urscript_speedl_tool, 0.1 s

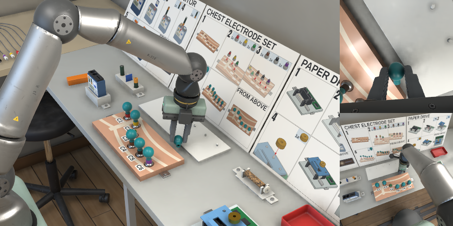R 8 827 1144, -16 99 3, 99 15 8, 25. Camera 1707, -1 55 84, 100 2 0

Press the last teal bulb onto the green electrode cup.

speedl(in_tool([0.035, 0.076, -0.025, -0.13, 0.50, -0.97]), a=5)
rq_move(201)
